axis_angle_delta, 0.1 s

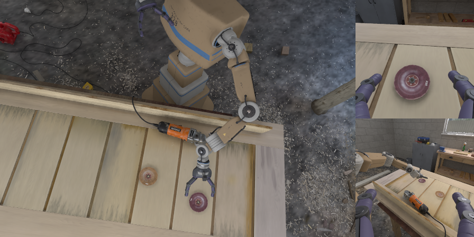R 275 21 1307, 16 94 -29, 99 -17 -1, 126, tips 0 -74 146, 0 74 147. L 482 693 906, 51 63 -58, 79 -62 2, 114, tips 0 66 146, 0 -65 147. Camera 747 646 2216, -30 -24 -93, -79 60 10

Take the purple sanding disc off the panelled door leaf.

right position: 0.0 0.0 0.0; rotation: 0.69 -0.54 0.48 0.1
left position: 0.5 1.7 -3.6; rotation: 0.49 0.12 0.86 2.9; thumb: 0.0 0.0 -0.1; index: 0.0 0.0 0.0
